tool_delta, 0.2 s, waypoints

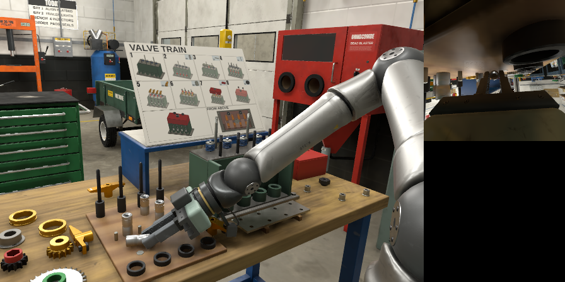R -112 352 555, -82 53 -20, 24 0 -97, 21. Base. Camera 366, 1 26 97, 100 -4 0

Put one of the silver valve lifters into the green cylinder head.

R499499499500500500479 B500500500
